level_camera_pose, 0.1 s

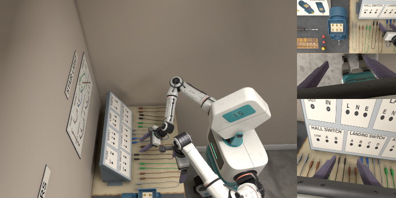R -79 1491 863, -64 77 0, -1 0 100, 74. L 121 1198 562, 0 100 0, -17 0 99, 128. Base. Camera 2427, -2 76 65, 100 2 0
R480873466436577500499500600074 L530799391500600500483500599128 B500500500

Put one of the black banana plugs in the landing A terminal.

R477883466436577499499500600044
